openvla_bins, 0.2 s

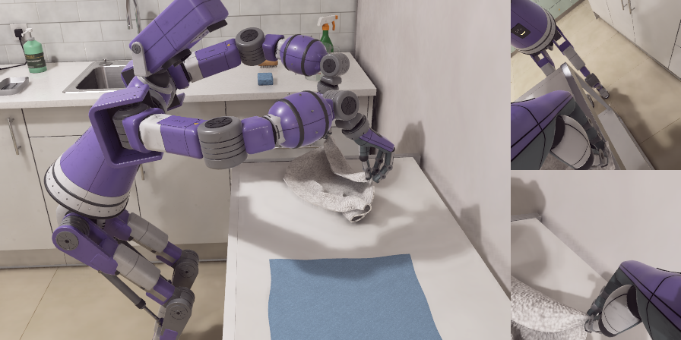R 294 9 1290, 2 90 45, 98 -10 16, 0, tips 15 37 126, 19 52 126, 3 49 126, -13 47 122. L 215 -119 1626, 40 81 42, 92 -37 -17, 2, tips 14 -32 126, 19 -48 125, 3 -49 126, -13 -46 122. Camera 712, -3 -89 -45

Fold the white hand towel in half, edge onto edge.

115 118 120 128 131 130 0 128 130 127 128 126 127 128 127 128 128 128 128 120 114 121 128 128 128 0 128 126 127 128 128 127 128 128 128 128 128 128
